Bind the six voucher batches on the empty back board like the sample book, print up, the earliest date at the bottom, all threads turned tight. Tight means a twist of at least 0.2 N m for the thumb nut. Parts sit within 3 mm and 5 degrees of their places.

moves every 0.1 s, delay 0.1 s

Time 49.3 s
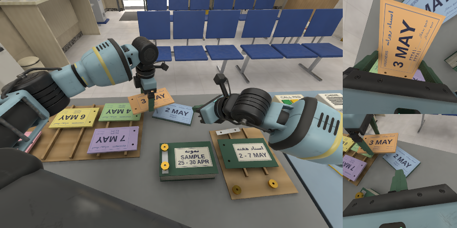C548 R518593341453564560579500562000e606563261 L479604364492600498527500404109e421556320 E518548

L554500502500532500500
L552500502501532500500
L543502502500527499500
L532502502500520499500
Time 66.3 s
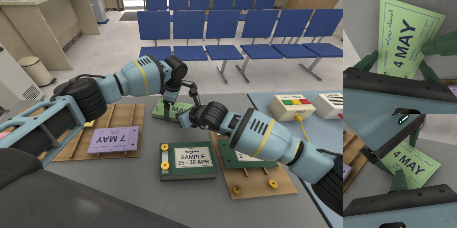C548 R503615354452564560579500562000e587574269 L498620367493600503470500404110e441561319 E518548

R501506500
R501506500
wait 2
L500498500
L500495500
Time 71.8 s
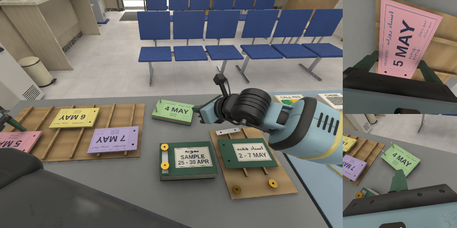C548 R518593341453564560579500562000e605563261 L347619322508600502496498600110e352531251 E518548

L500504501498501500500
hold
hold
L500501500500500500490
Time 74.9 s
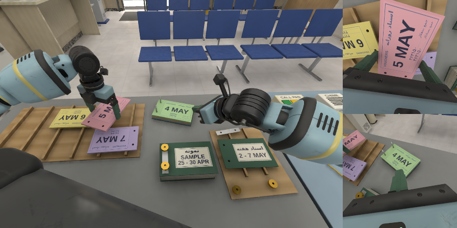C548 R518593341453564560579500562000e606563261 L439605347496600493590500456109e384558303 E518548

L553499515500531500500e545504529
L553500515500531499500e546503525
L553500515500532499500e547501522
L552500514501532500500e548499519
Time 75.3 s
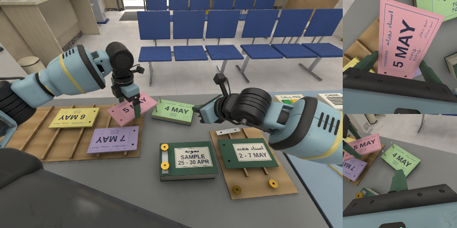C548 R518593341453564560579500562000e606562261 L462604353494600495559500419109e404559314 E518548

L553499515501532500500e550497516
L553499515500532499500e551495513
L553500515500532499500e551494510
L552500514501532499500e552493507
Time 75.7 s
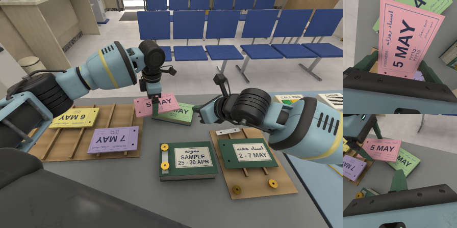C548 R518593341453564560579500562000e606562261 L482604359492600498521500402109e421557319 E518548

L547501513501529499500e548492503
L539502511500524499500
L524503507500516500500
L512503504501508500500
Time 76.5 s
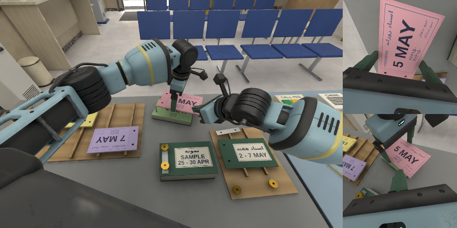C548 R518593341453564560579500562000e606562261 L505605365493600503470501405109e445554320 E518548

L494501501
L489502502499498500500
L486503502
L486503502500498500500
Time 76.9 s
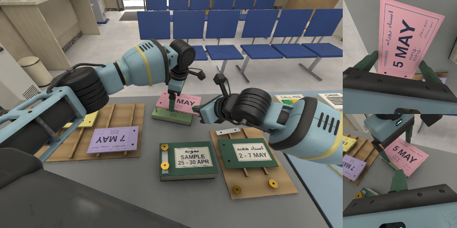C548 R518593341453564560579500562000e606562261 L502606366493600502472500404109e442555320 E518548

L489503502
L494503501500499500500
L497503500
L499504500
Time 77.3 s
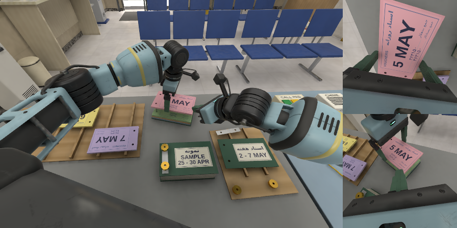C548 R518593341453564560579500562000e606562261 L498608366493600502473500404109e439556320 E518548

L500504500
L500504500
hold
hold
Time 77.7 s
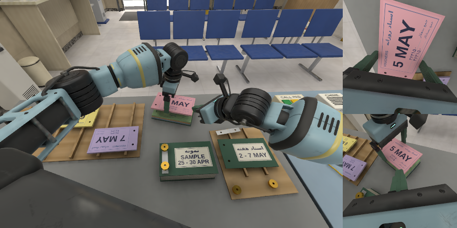C548 R518593341453564560579500562000e606562261 L498609366493600502474500404109e439556320 E518548

L500500500
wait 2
R496505504 L500503500
R491511508 L500508500
R484521513500499500500 L500515500
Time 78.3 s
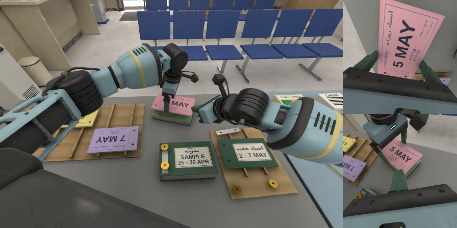C548 R516595343453564560579500562000e603564262 L498611366493600502474500404109e439557320 E518548

R479527517500498500500 L500518500500500500510
R477531519500498500500 L500516500
R478530519501498500500 L500511500
R483526514 L500506500
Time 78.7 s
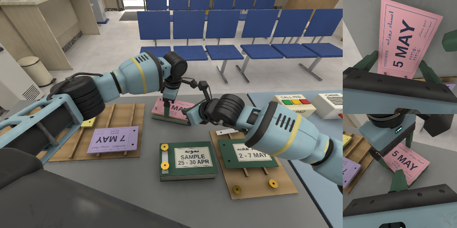C548 R507607350451564559577500564000e592570267 L498618366493600502474500404110e439561319 E518548

R488520510 L500503500
R494515505500500500500
R498510502
R500506500
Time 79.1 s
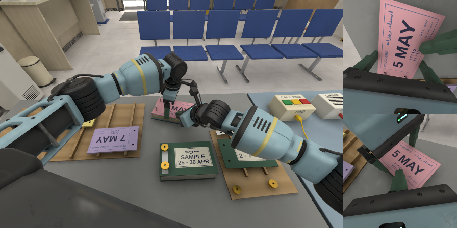C548 R503613354450564559577500564000e587573269 L498618366493600502474500404110e439561319 E518548

hold
hold
R501506500
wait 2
L500498500
L500495500
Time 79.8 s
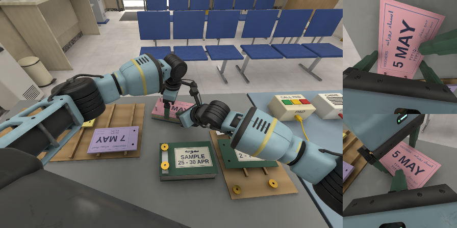C548 R503613354450563560577500564000e587574268 L498618366493600503474501404110e439561320 E518548

L500488501
R501505499 L500479501500499500500
R503502497 L496472500500495500500
R505498495e506493500 L490469500500489500500
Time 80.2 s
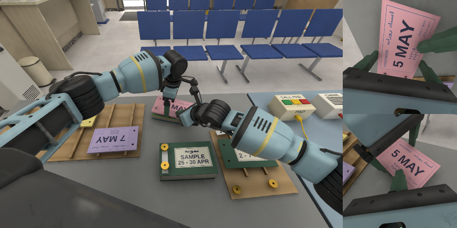C548 R504613353450564559577500564000e588573268 L497611366493600503477501403110e438558320 E518548

R510479492 L481479498499480500500
R518468486 L472490496499472500500e475495501
R526464480 L467497495499468500500e470500499
R530462478 L464499495499466500500
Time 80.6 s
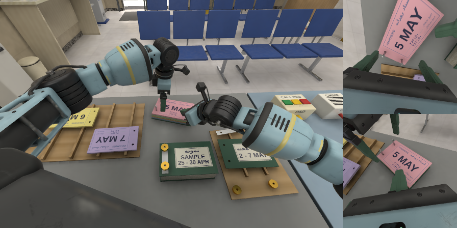C548 R511602347451564559577500564000e598567265 L486605365493600499514500401110e428556320 E518548

R525470481 L463501495499465501500
R516480487 L463501495499465501500
R507491494 L463501495500466500500
L462500496500466500500
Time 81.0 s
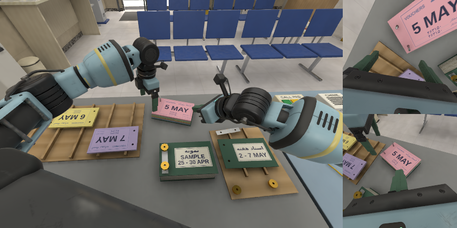C548 R518593341451564559577500564000e606563261 L472605363494600495557499418110e417558319 E518548

R500500500 L463500495499465500500e467500489
L464500495499465500500
L463500495500465500500
L463501495500465500500
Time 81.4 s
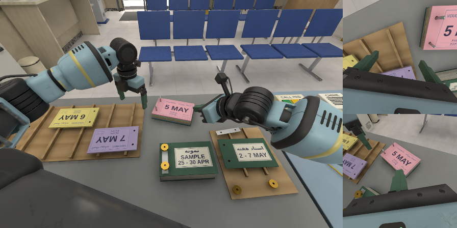C548 R519592341451564559577500564000e606562260 L456605361498600492590499457110e403559314 E518548

L463500496500465499500
L463500496500466499500
L463500495500466500500
L464500495500466500500
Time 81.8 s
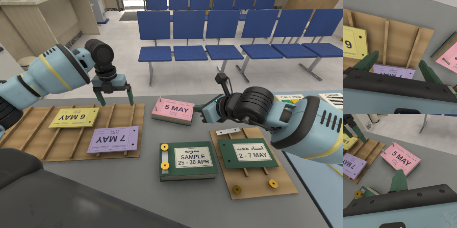C548 R519593341451564559577500564000e606562260 L440605359503600493600498508110e390559307 E518548

L463500495500466500500e473492480
L463500495500465499500
L463500495500465499500
L463501495500465500500
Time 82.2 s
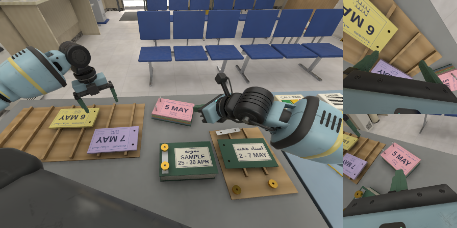C548 R519593341451564559577500564000e606562260 L422605357508600495579497562110e375556296 E518548

L463500496500465500500
L464500496500466500500
L466503495501467500500
L469506496501469500500
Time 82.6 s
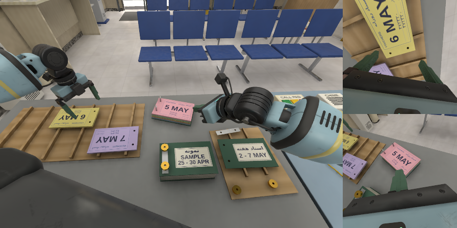C548 R519593341451564559577500564000e606562260 L408605356509600499543497590110e369554289 E518548

L475510497500472500500
L480513498500476500500
L486513498501482500500
L490510499501487500500
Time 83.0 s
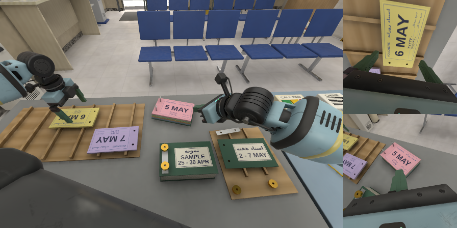C548 R519593341451564559577500564000e606562260 L398610354509600504502496600110e363551281 E518548

L495506499500493500500
hold
hold
L500500500500500500500
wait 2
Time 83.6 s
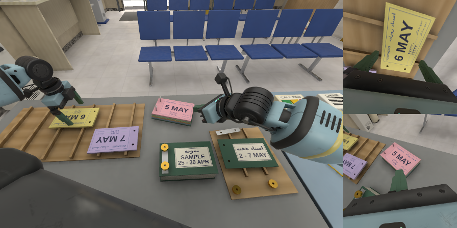C548 R519593341451564559577500564000e606562260 L396612354509600504496496600110e362550281 E518548

L500503500
L500507500
L500510500
L500512500
L500511501500501500500
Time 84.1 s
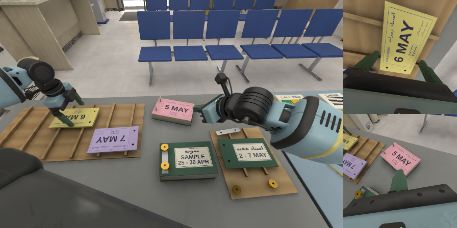C548 R519593341451564559577500564000e606562260 L396615354509600504496496600110e363552281 E518548

L500508502
L500506502
L500506502499500500500
L500507502498500500500
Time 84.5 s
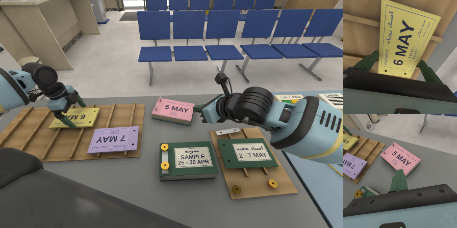C548 R519593341451564559577500564000e606562261 L396618355509600504496497600110e364553282 E518548

L500508502498500500500
L500508502
L500507502501500500500
L500507502
